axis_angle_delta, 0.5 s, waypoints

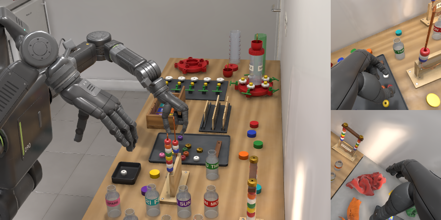R 436 -302 432, 0 0 -100, 100 0 0, 96, tips 15 -12 123, 21 106 124, 4 106 125, -13 107 122, -28 104 102. L 468 267 126, -1 -34 -94, -100 0 0, 16, tips 15 -25 124, 15 -69 125, 6 -44 73, -10 -40 66, -21 -40 59. Base. Camera 745 -1081 914, -20 87 -46, 98 20 -5

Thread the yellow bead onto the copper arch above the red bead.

right position: 0.0 0.0 0.0
left position: -2.0 5.5 -7.1; rotation: 0.99 0.14 0.03 0.1; gripper: 1.7; thumb: 0.0 0.0 0.0; index: 0.0 0.0 0.0; middle: 0.0 0.0 0.0; ring: 0.0 0.0 0.0; little: 0.0 0.1 0.1
base: 0.0 0.0 0.0
